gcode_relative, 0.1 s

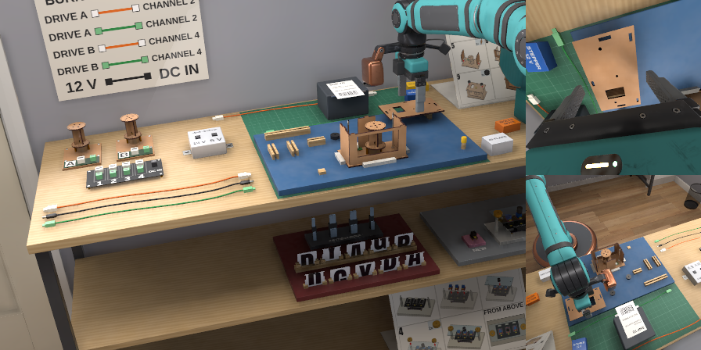R 723 304 73, -1 0 -100, -94 -34 1, 110. Camera -995 382 808, 86 17 -48, 15 -99 -8

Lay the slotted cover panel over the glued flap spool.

G91 G1 X0.0 Y-0.1 Z-5.7 A0.1 B-0.2 C0.0 S110.0
